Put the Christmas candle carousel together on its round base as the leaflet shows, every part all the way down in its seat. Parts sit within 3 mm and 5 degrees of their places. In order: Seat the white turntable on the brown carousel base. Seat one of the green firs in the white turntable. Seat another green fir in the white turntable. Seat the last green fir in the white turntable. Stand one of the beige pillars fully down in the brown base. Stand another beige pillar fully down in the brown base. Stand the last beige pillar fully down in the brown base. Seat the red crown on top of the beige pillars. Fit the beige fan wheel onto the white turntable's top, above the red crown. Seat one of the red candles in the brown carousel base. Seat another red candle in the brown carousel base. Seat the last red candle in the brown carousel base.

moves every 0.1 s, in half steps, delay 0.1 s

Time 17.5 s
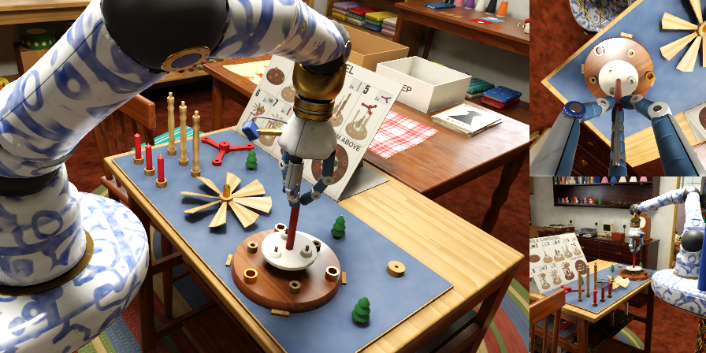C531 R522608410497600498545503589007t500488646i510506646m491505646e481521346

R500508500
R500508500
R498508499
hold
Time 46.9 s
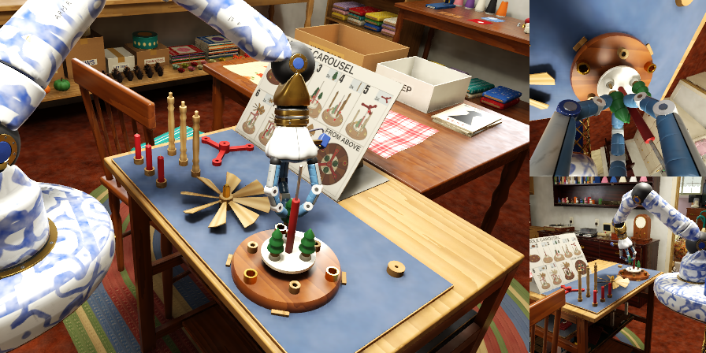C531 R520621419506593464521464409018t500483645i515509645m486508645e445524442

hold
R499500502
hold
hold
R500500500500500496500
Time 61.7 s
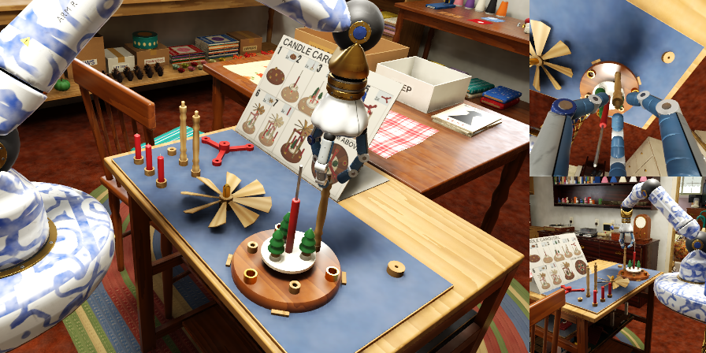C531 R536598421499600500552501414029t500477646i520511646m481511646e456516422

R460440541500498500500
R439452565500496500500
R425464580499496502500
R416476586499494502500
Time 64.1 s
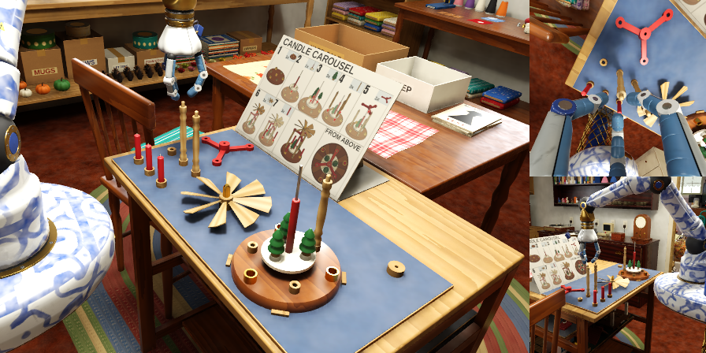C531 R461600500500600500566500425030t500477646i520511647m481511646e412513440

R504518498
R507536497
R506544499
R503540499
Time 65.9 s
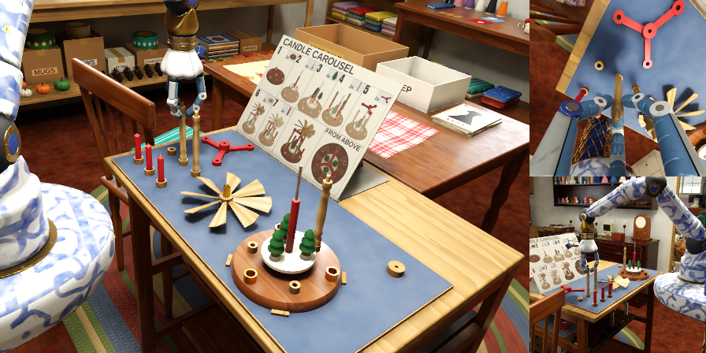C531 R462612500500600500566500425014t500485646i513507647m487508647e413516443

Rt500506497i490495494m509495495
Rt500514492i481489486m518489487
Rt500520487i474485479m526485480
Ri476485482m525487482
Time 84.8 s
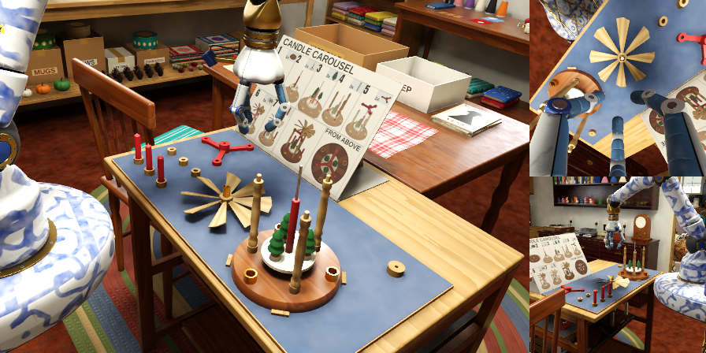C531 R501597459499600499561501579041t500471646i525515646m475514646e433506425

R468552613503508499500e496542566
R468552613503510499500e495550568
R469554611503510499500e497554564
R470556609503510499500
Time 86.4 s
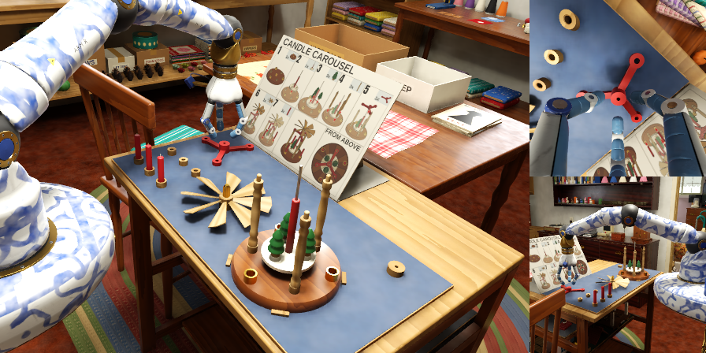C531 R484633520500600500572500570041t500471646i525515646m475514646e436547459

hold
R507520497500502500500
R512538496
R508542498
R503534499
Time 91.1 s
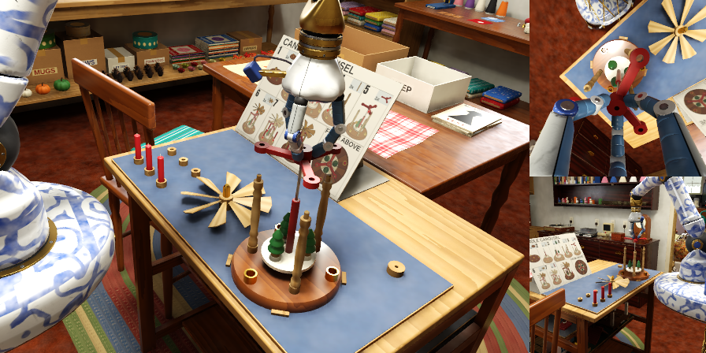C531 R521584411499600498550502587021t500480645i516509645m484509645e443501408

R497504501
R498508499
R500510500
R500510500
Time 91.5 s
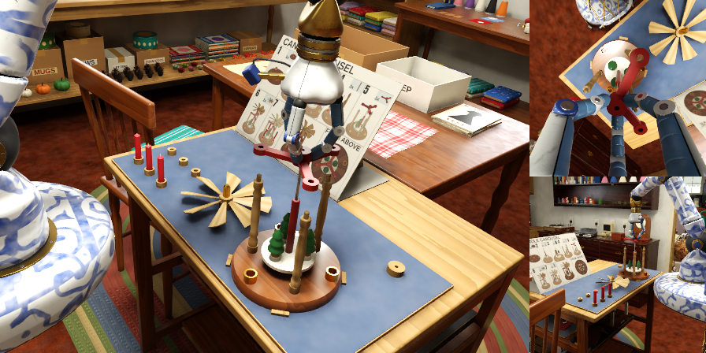C531 R521585411499600498549502587021t500480645i516509645m484509645e443502408

R500510500
R500510500
R500510500
R500510500
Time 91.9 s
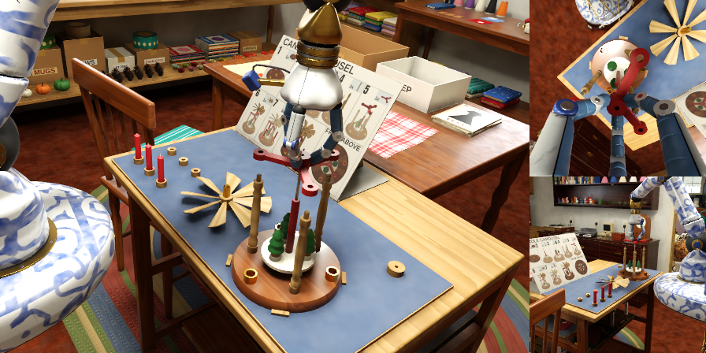C531 R521588411499600498549502587021t500480645i516509645m484509645e444502409

R500510500
R500510500
R500510500
R500510500
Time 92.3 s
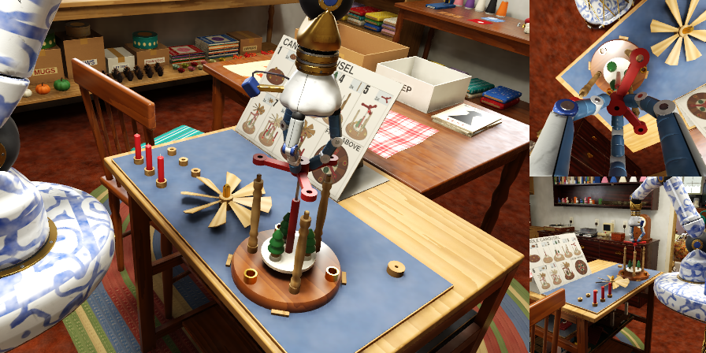C531 R521590411499600498549502587021t500480645i516509645m484509645e444502409

R500510500
R500510500
R500512500
R500512500
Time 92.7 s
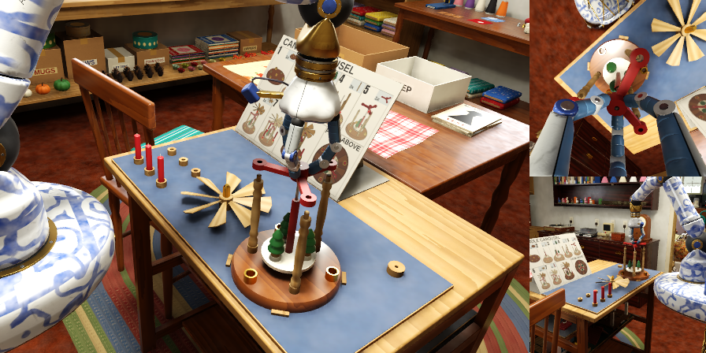C531 R521593411499600498549502587021t500480645i516509645m484509645e445503410

R500510500
R500510500
R500510500
R501510498t500519490e502504508
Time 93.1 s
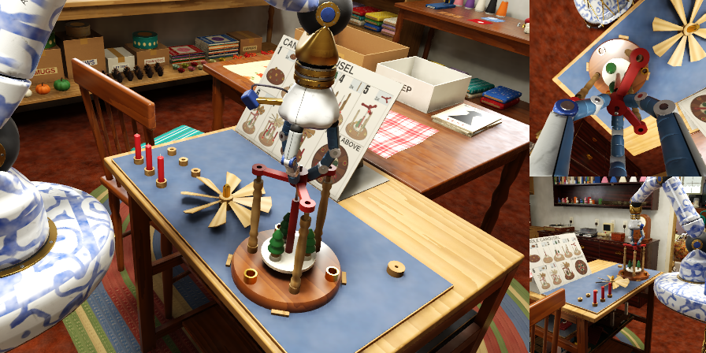C531 R521595411499600498549502587021t500480645i516509645m484509645e446503410

R498510499e502504508
R500510500
R500510500
R500510500
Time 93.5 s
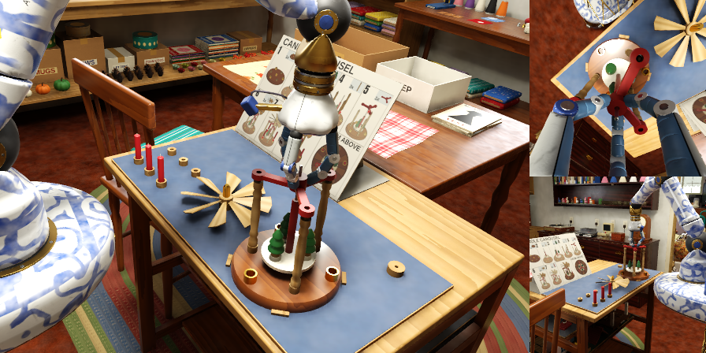C531 R521597411499600498549502587021t500480645i516509645m484509645e447504411

R500510500
R500508500
hold
hold
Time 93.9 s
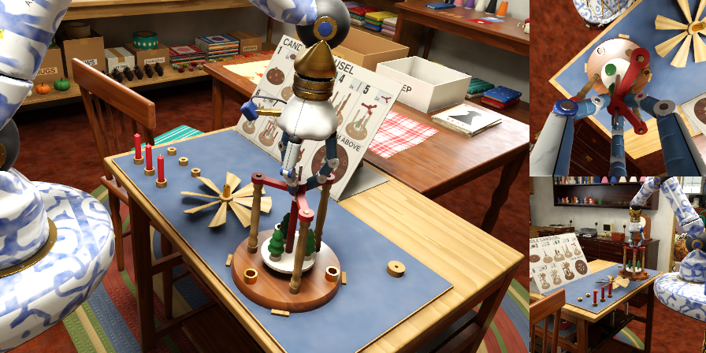C531 R521599411499600498549502587022t500480645i516509645m484509645e447504412

Rt500515493i482490490m517489490
Rt500505498i493496497m506496497
Rt500499500i501500500m500501500
Rt500499500i501501500m499501500
Rt500498500i501501500m499501500
Rt500498500i501501500m498501500
Rt500497500i502501500m498501500
Rt500499500m498501500
Ri503501500m497502500
Rt500499501i503502501m497502501
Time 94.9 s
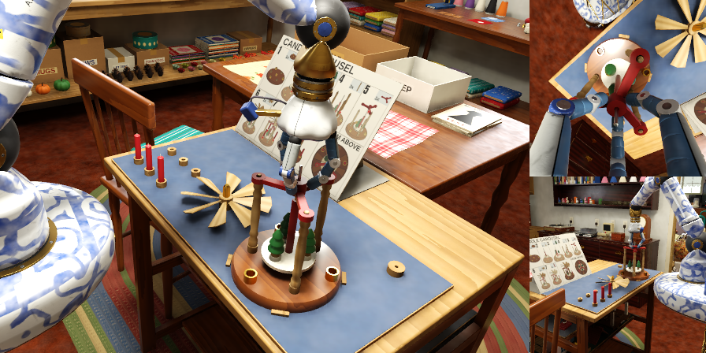C531 R521599411499600498549502587031t500476646i520511646m480512645e447505412

Rt500498501i503502501
Rm498501501
hold
Rt500499500i501501500
hold
R500496500
R500476500
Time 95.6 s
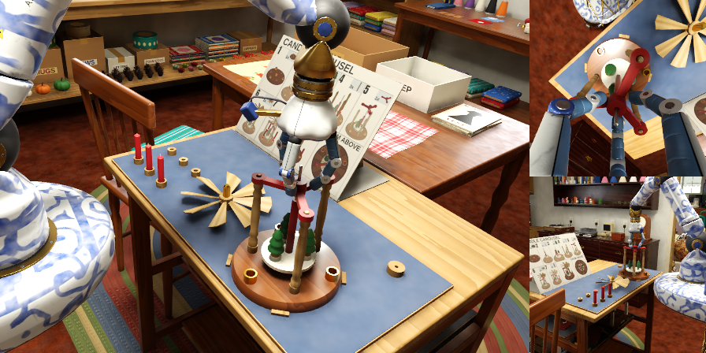C531 R521599411499600498549502587036t500473647i523513646m477513646e447504412

R500452500t500503500i498499500m502499500
R499438502t500503499i497498499m503498499
R497436505t500508497i490494496m510494496
R486440522500502500500t500501500i499499500m501500500
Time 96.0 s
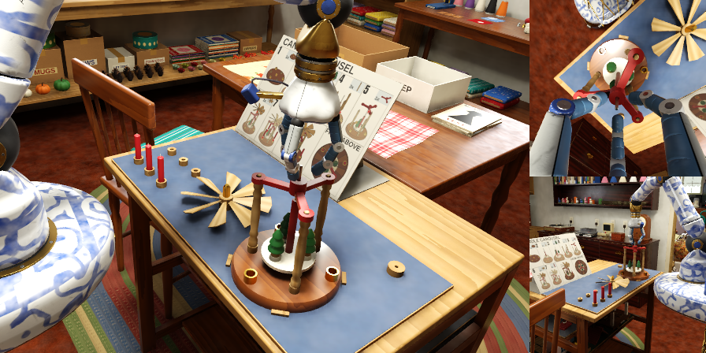C531 R521588411499600498549502587032t500476646i521512646m479512646e443502409

R472448544500506500500t500505499i494496498m506497498
R454474568500516500500t500498502i503502502m497502502
R442502586502522501500t500501500i498499500m502499500
R436536592502526501500t500497501i504502502m496502502e464498522
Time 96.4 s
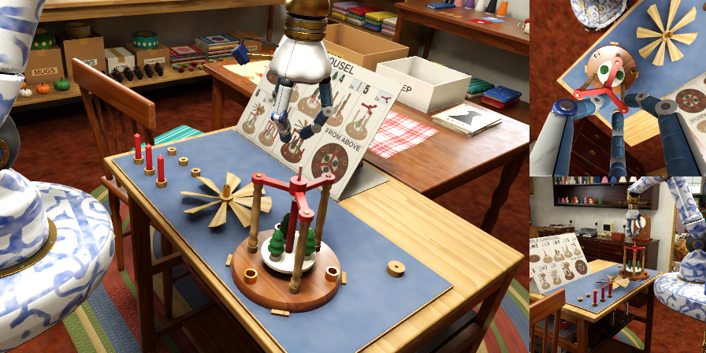C531 R514580422500600498556502583024t500479646i517510645m483510645e435499409

R434562591502530501500
R438582586502532501500
R443590578503532499500
R449598572503532499500
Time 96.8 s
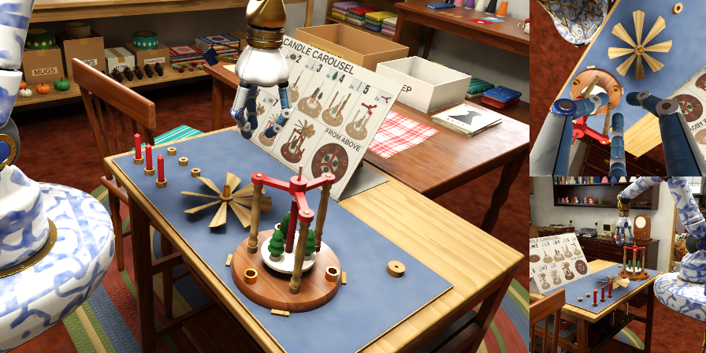C531 R500595442499600499573501568029t500477646i520511647m480511646e431501417

R452602567503530499500
R460602555503524499500
R469594542503516499500e504536557
R483574522501508498500e507530545
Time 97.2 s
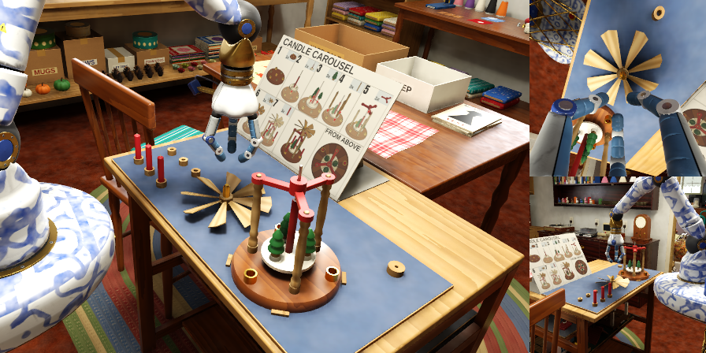C531 R491617455500600499585501552030t500477646i520511647m480511646e431508430

R494552510e511520524
R499528502e509510508
Re503504502
hold
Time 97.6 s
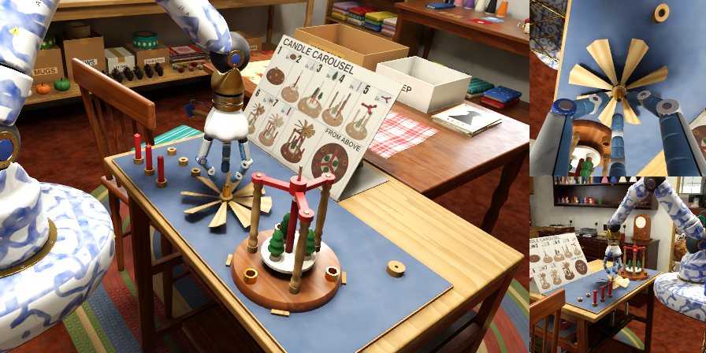C531 R489626458500600500587500550030t500477646i520511647m480511646e432511433

hold
R504522498502502501500
R508544495
R508544495
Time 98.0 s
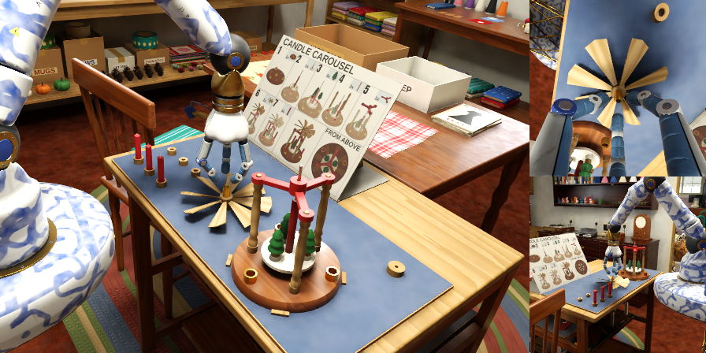C531 R490631457500600500587500549030t500477646i520511647m480511646e435513435

R501532498
R498518499
hold
hold
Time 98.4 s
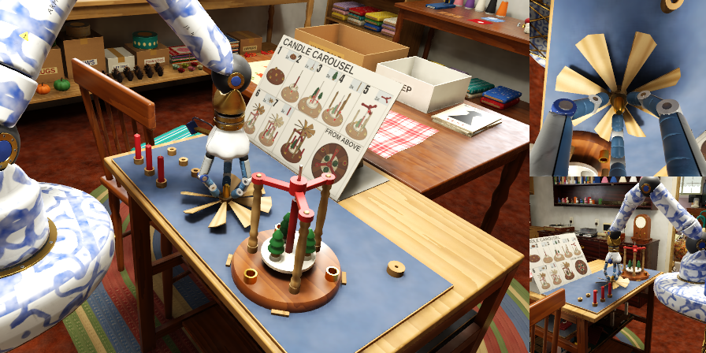C531 R490636457500600500587500549030t500477646i520511647m480511646e437515437

Rt500502500i497499500m502499500
Rt500504500i495498500m504498500
Rt500504500
Rt500504500i495497500m504498500
Rt500504500i496497500m504498500
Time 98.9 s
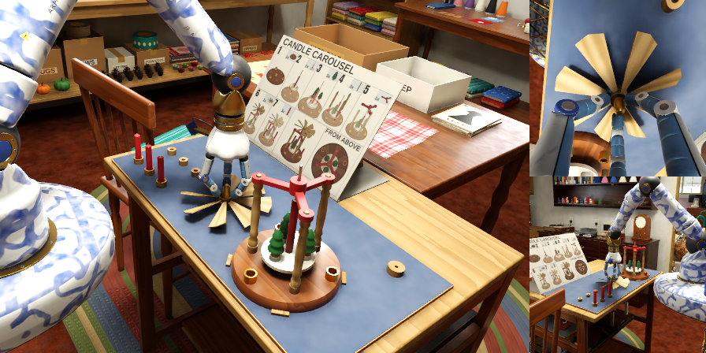C531 R490636457500600500587500549022t500481646i516510647m483510646e437515436

Rt500504500i496497500m504498500
Rt500504500i495497500m504497500
Rt500504500i499500500m504497500
Rt500504500m500500499
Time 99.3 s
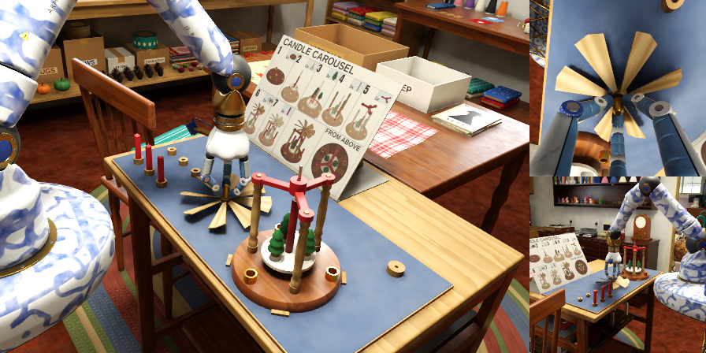C531 R490636457500600500587500549014t500485646i513507648m486508647e437515436

Rt500503499i493496497m506497497
Rt500509495i482490490m515491491
Rt500513492i478487486m521488487
Rt500514492
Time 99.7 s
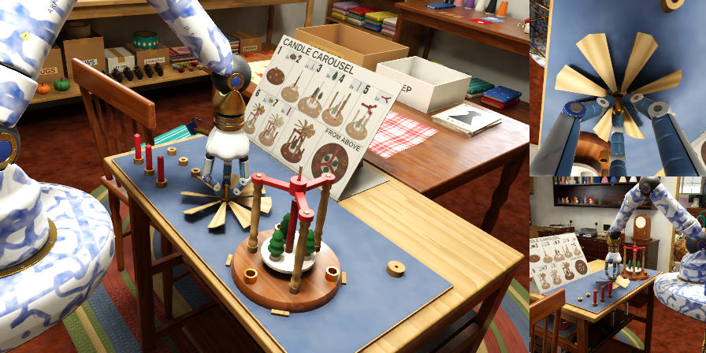C531 R490636457500600500587500549010t500487646i511506647m487506646e437515436

Ri480489487m521490487
Rt500514492i479489486
Rm521489487
Rt500515492i478488485m522489486
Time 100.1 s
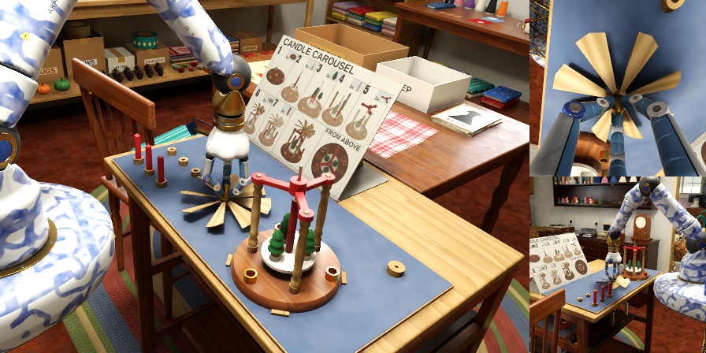C531 R490636457500600500587500549010t500488646i511506647m488507646e437515436

R500494500m523488485
R500470500t500515491i477488484
R501442498t500516491
R506408494m524488484
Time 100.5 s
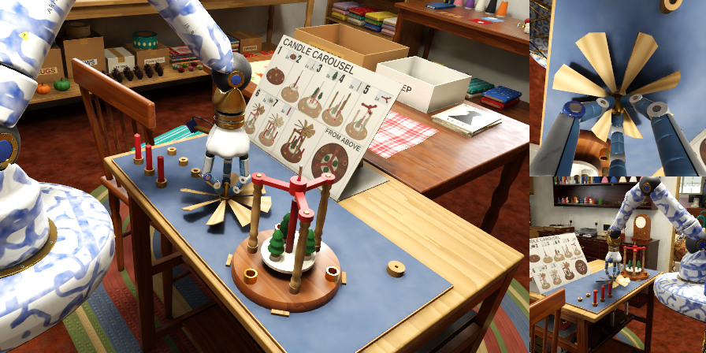C531 R490631457500600500587500549010t500488646i511506647m488506646e435512434

R512384489t500518489i474486481m526486481
R517372480500498500500m527486481e470458447
R522372469
R529378459497498501500
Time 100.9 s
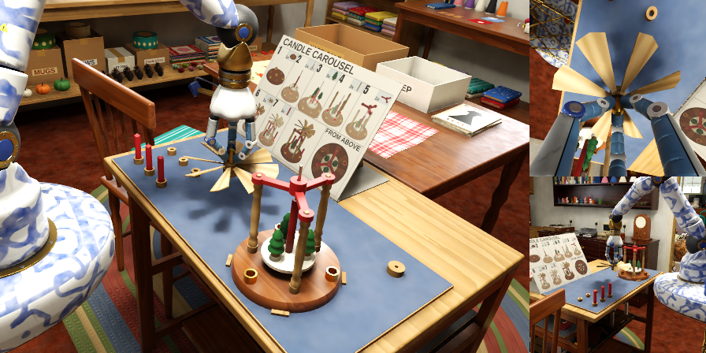C531 R493606454500600501587499550009t500488645i511506647m488507646e428502422

R538382448
R543390437497498501500
R546400428
R555410419
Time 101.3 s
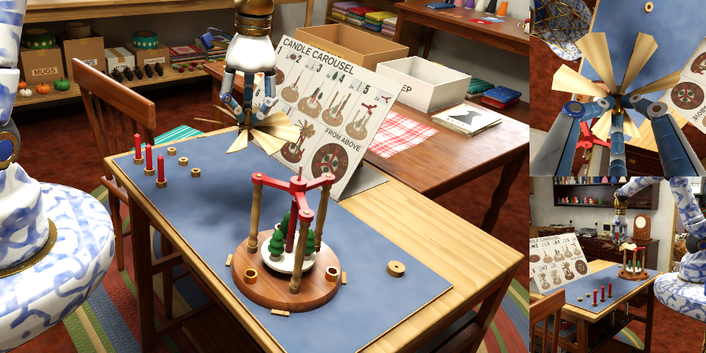C531 R501581441500600501586499551009t500488645i511506647m488507646e428498411

R560424410499498502500
R564450403
R564478403e541512503
R556512417498498499500e540514509
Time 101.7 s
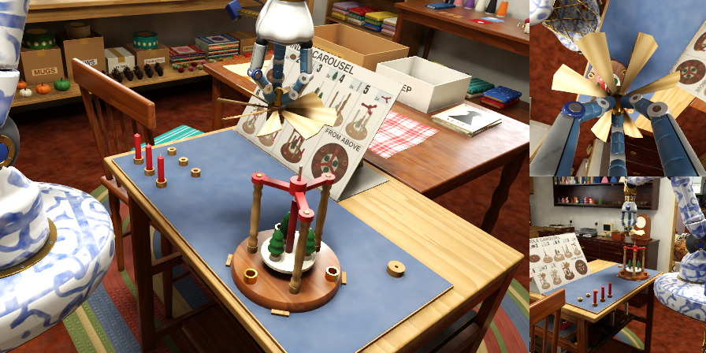C531 R514568422500600501585500552009t500488645i511506647m488507646e435499408

R542538439
R523548465
R509542487
R501524498
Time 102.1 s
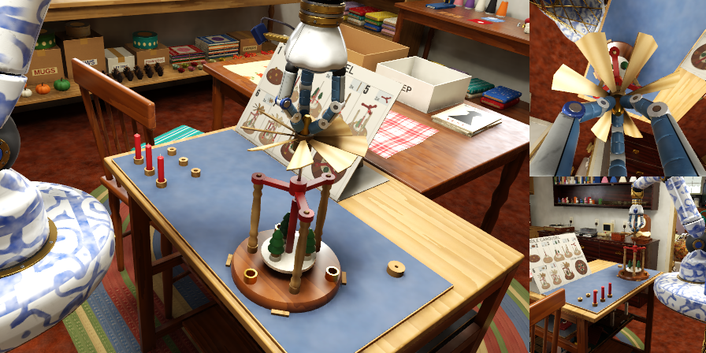C531 R521575410499600500585500553009t500488645i511506647m488507646e441501410

hold
hold
hold
R499502502
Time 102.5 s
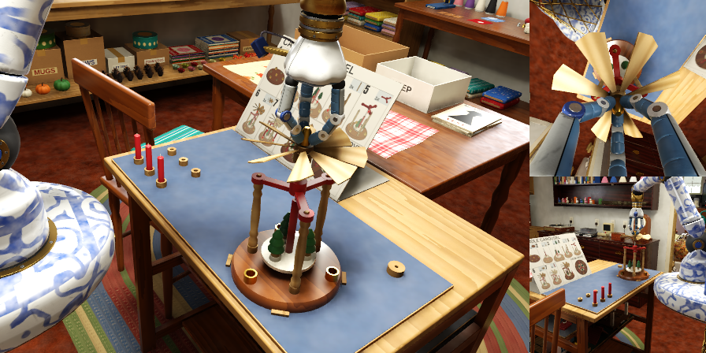C531 R521577410500600500585500553009t500488645i511506647m488507646e441501410

R499506502502500497500
R497510501
R498510499
R500510500
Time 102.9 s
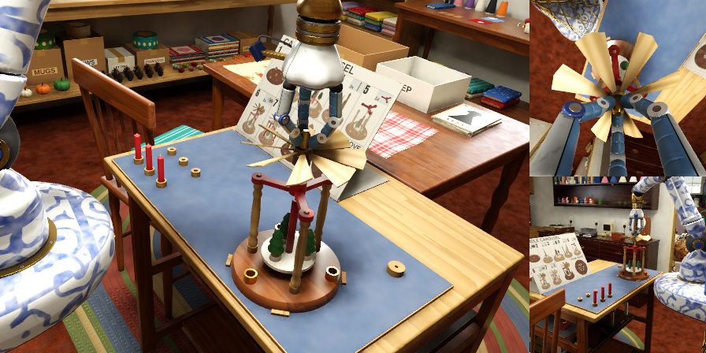C531 R521579410502600501585498553009t500488645i511506647m488507646e440501409

R500510500i473486480
R500510500
R500510500
R500510500
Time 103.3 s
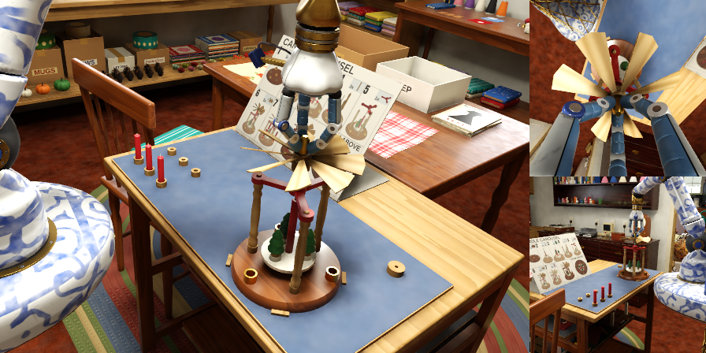C531 R521582410502600501585498553009t500488645i511506647m488507646e441501410

R500510500
R500510500
R500510500
R500508500
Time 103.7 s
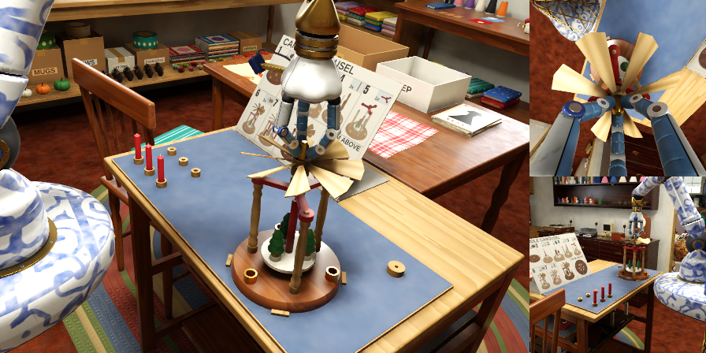C531 R521584411501600501585498553009t500488645i511506647m488507646e441501410

hold
hold
R500500500
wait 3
Rt500511495i483491490m518491490
Rt500502499i497498499m503498499
Rt500499500i501500500m499500500
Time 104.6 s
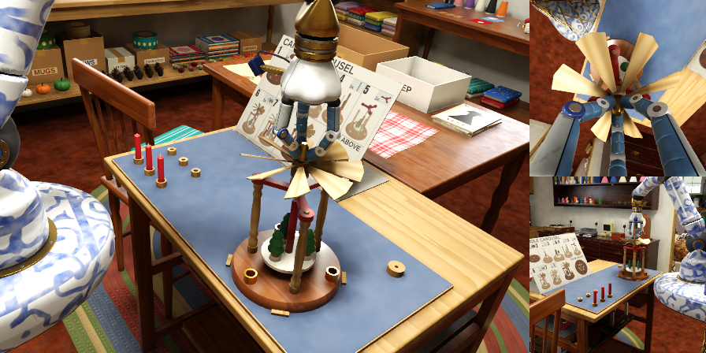C531 R521584410502600501585498553010t500488646i511506647m488507646e441501410

Rt500499500i501501500m499501500
Rt500499499i501501499m499501499
Rt500498499i502501499m499501499
Rt500494500i506504500m496503500
Rt500493501
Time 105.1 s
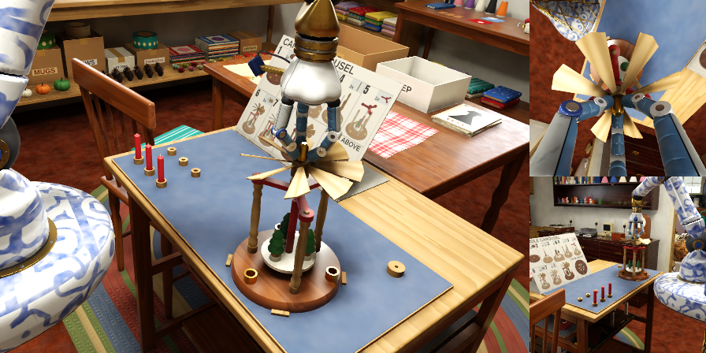C531 R521584411501600501585498553018t500484645i515508646m485509646e441501410

Rt500496501
Ri501501500
hold
hold
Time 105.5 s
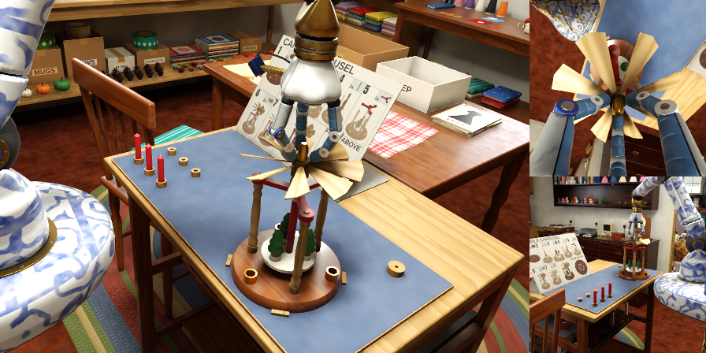C531 R521584411501600501585498553026t500480646i518511647m482511647e441501410

R500476500t500497501i502501500m498501500
R497454501
R490442508t500498500
R483438522500502500500
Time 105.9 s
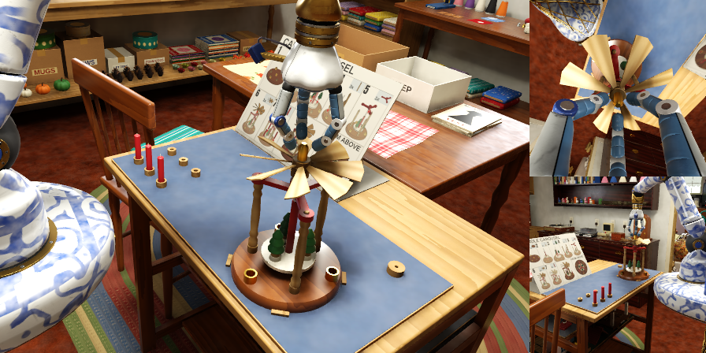C531 R520576411502600501585498553030t500477647i520512647m480512647e439500408

R465448551501506498500
R448464578500512496500
R434488595498518492500
R430510602499522487500
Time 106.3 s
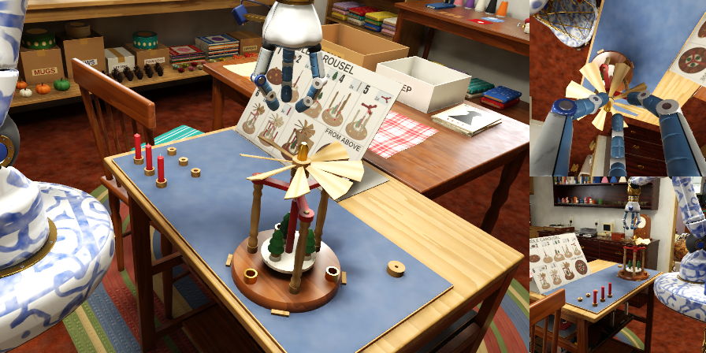C531 R508569429507600500590494543030t500477646i520512647m480512647e428496405

R426528597501522484500
R418540590500524481500
R412548581501526479500
R408552574503524481500
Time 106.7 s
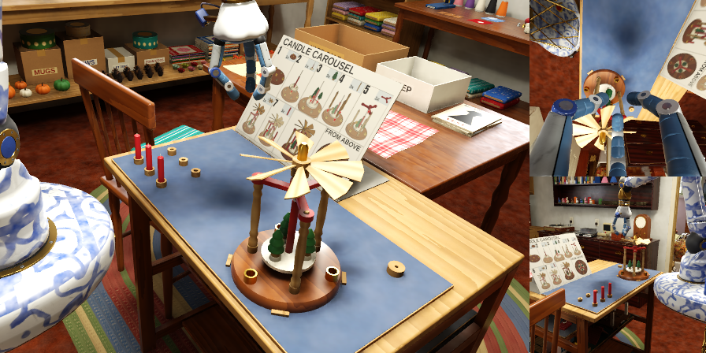C531 R493577447520598497594482529030t500477646i520512647m480512647e419493401

R403554566505524482500
R399554561506526480500
R397556557507524481500e468502520
R394558553507524481500
